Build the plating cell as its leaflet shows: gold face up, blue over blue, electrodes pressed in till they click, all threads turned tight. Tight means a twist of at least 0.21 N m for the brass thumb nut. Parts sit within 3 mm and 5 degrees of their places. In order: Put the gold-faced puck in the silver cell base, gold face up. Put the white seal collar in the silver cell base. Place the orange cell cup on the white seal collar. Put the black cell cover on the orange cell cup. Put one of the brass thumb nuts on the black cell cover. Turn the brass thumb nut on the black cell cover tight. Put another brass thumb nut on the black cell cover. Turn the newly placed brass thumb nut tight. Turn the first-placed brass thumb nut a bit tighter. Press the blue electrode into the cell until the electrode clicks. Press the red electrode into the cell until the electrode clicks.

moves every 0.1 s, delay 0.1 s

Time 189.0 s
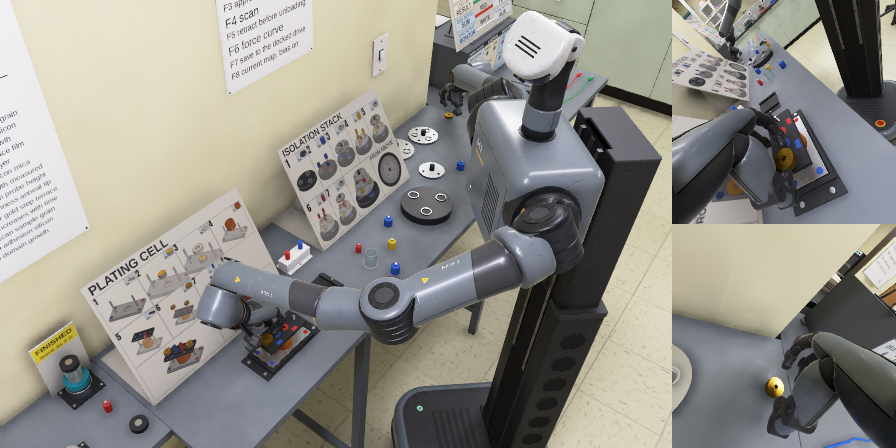C542 R603783718501600500467500594024t517519608i526574609m506544575r487540567e620710610 L464776465501600499458500409021t517480608i526430609m506456565r487458558e528700412

L500497497501454501500t500499500m500500506r500501506e523490453
L500499497501456500500m500500505r500500504
L500500498500458500500m500501504
L500500499500461501500r500500502
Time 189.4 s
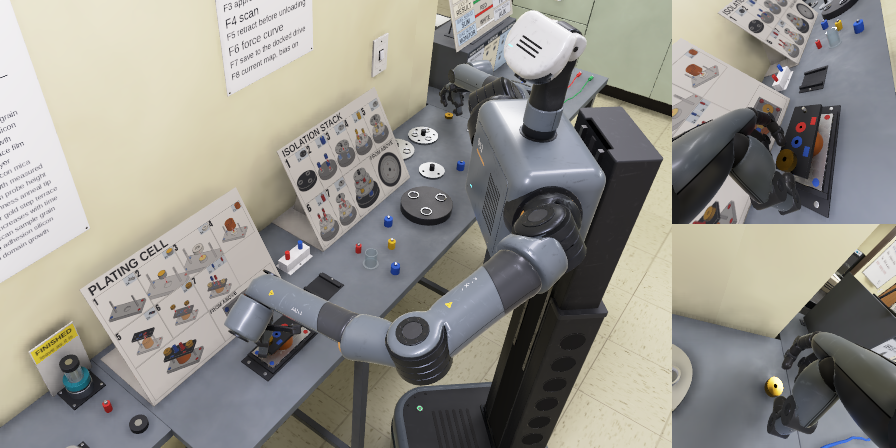C542 R603783718501600500467500594024t517519608i526574609m506544575r487540567e620710610 L463776463501600499523499403023t517481608i526427609m506456573r487460565e537695395

L500499499501466501500m500500502r500500501
L501500499501469501500m500500501
L501500499501468501500
L501500500501465501500
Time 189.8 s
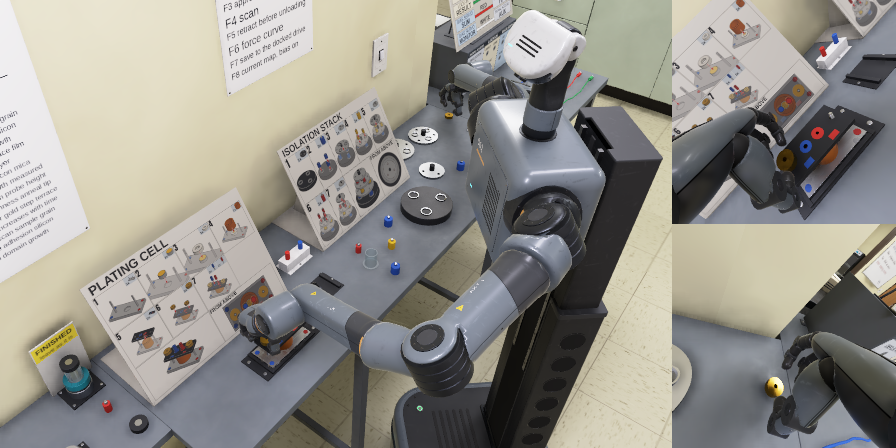C542 R603783718501600500467500594024t517519608i526574609m506544575r487540567e620710610 L464776463501600500569499427022t517480608i526427609m506456575r487460567e542695390

L501500499500462501500
L501500499500458501500
L500500498499455501500
L500500498499454501500
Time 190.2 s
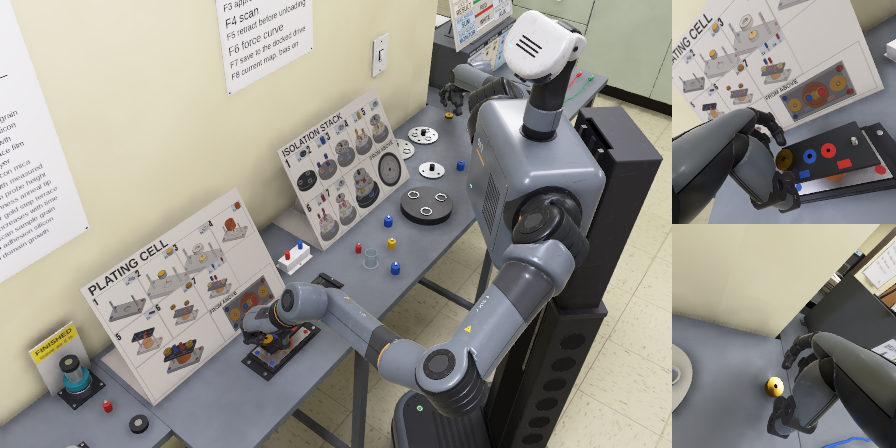C542 R603783718501600500467500594024t517519608i526574609m506544575r487540567e620710610 L464775463501600501598499479022t517480608i526427609m506456575r487460567e547709392

L500500499499454501500e492525526
L501501499499454500500
L501500499499454500500
L501500500499454500500e486517540
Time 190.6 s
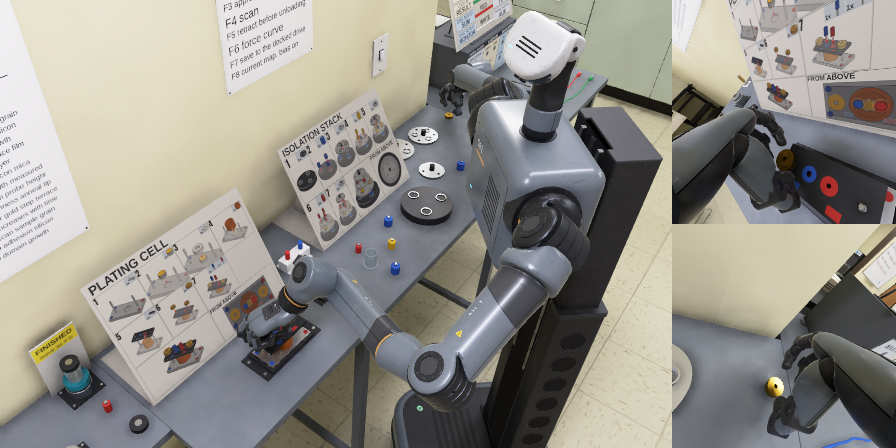C542 R603783718501600501467500594024t517519608i526574609m506544575r487540567e620710610 L465776462500600502588499547022t517480608i526427609m506456575r487460567e544720405

L502501501499455499500
L501503501499455499500
L502504500498459499500
L502504500498467499500
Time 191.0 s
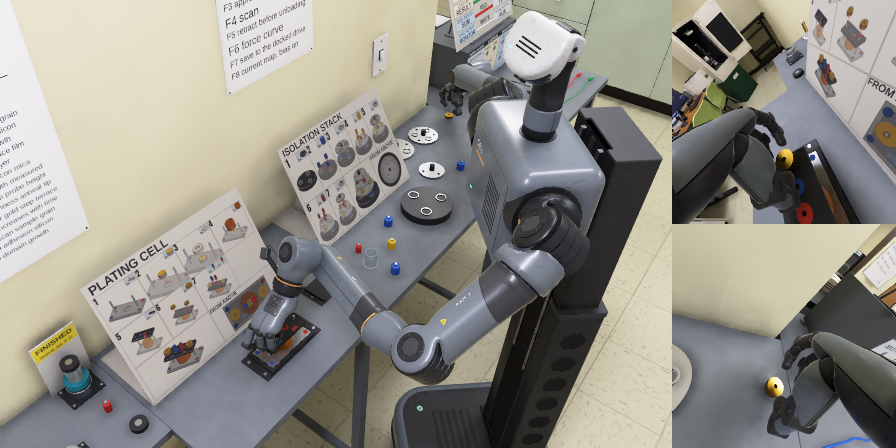C542 R603783718501600501467500594024t517519608i526574609m506544575r487540567e620711610 L465776463500600501539499592022t517480608i526427609m506456575r487460567e539726423

L502503501499479499500e494499523
L501501500500491499500
L500500499
hold
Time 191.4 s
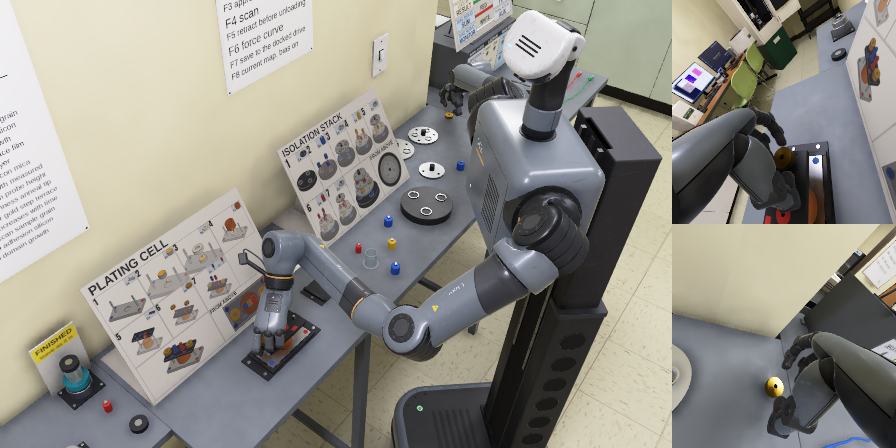C542 R603783718501600500467500594024t517519608i526574609m506544575r487540567e620710610 L466777463500600500514500599022t517480608i526427609m506456575r487460567e538725429

L500500500499500500500
hold
hold
Lt500495500i500505500
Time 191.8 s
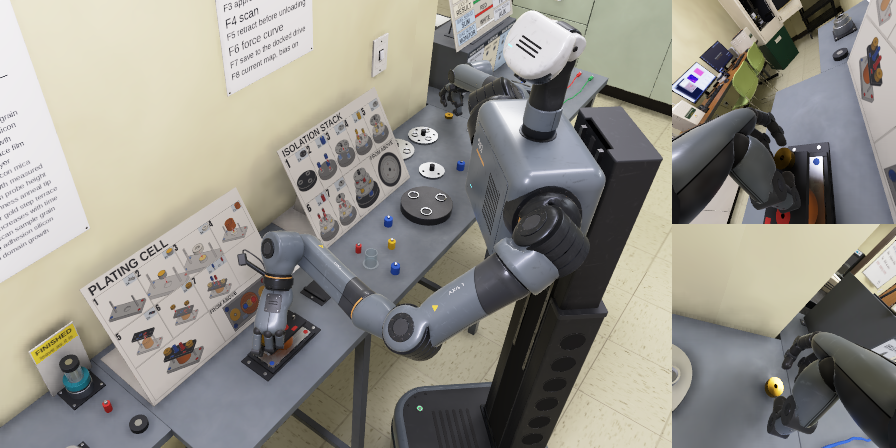C542 R603783718501600500467500594024t517519608i526574609m506544575r487540567e620710610 L466777463500600499514500599022t517480608i526427609m506456575r487460567e537725429

hold
L500500500500501500500i500505500
Li500505500
Lt500498500i500505500
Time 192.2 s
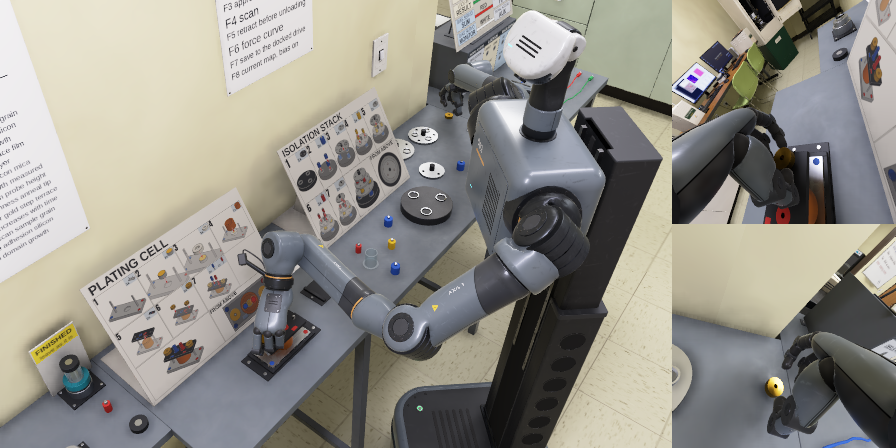C542 R603783718501600500467500594024t517519608i526574609m506544575r487540567e620710610 L466777463500600499514500599015t517476608i526433609m506456575r487460567e537725429

L500500499500501500500t500503500i500505500
Lt500500499i500502499
L500500500501502500500t501494497i500506496m500500497r500500498
L500500501501509500500t501490496i499508495r500500497
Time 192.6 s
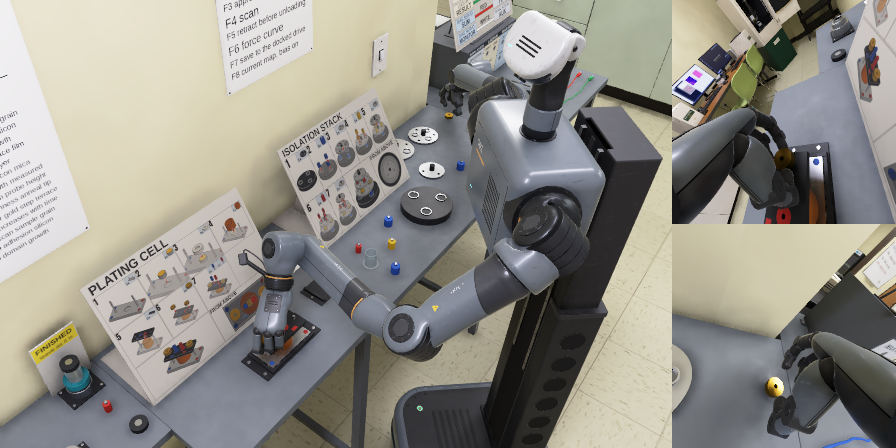C542 R603783718501600500467500594024t517519608i526574609m506544575r487540567e620710610 L465777463500600500516500599014t517477608i526436609m506456575r487460567e538725428

L500500500500518500500t501493498i500506497m500500497
L499499499500530500500t500492498i499508497m500500497r500500497
L499499499500540500500t501493498m500500497r500500497e508491459
L499500499500544501500t501492498i499509497m500500497r500500497
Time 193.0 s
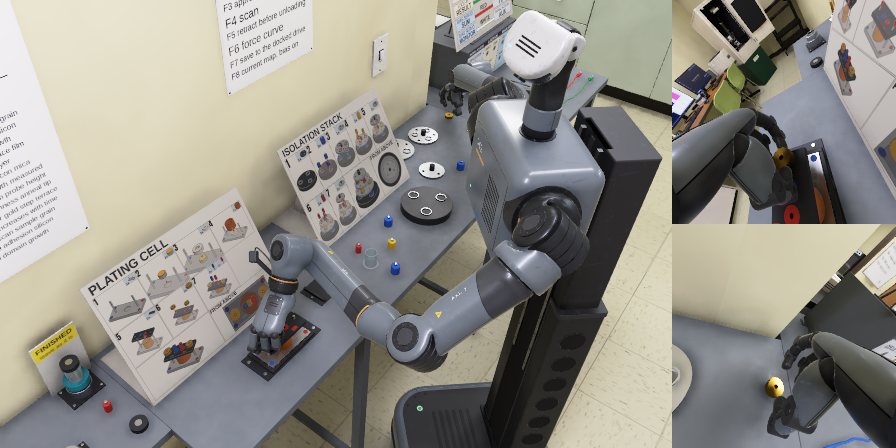C542 R603783718501600500467500594024t517519608i526574609m506544575r487540567e620710610 L465777463501600500556500583011t517473607i526436609m506456570r487460562e540724416

L498500499500545500500i499510495m500500497r500500497
L498500499500546500500t502490497i499511495m500500497r500500497e512482460
L498500500501546500500t502490496m500500497
L498500500501545500500i499511495m500500497r500499498
